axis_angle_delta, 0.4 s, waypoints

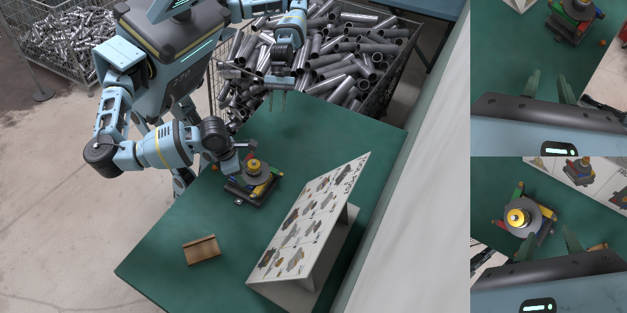R 552 -272 160, 27 25 -93, 69 -72 0, 52. L 461 85 121, 33 -59 -74, -87 -49 0, 34. Base. Camera 922 -791 1003, -39 51 -76, 81 59 -1

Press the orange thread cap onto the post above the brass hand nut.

right position: 0.8 -6.2 1.0; rotation: 0.69 -0.72 -0.12 15.7
left position: -2.9 -9.6 -2.0; rotation: -0.70 -0.10 -0.71 0.4
base: 0.0 0.0 0.0
